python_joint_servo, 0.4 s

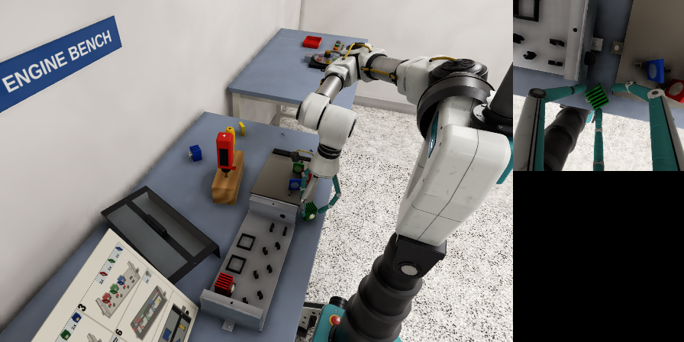R joints 73 51 -91 140 -114 84 14, 274 -99 30, 9 10 -99, -23 -97 -12, 54, tips 0 -34 199, 29 17 199, -28 17 199. Torso joints 392. Base. Camera 148 557 741, 32 -68 -66, -90 -43 2
arm.servo_j([1.270, 0.884, -1.587, 2.450, -1.994, 1.465, 0.239])
arm.gripper.move(0.054)
arm.move_thumb(0.000, -0.034, 0.199)
arm.move_index(0.029, 0.017, 0.199)
arm.move_middle(-0.028, 0.017, 0.199)
torso.move(0.392)
base.move(0.000, 0.000, 0.000)

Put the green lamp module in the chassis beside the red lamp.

arm.gripper.move(0.029)
arm.move_thumb(0.000, -0.023, 0.199)
arm.move_index(0.020, 0.012, 0.200)
arm.move_middle(-0.019, 0.011, 0.199)
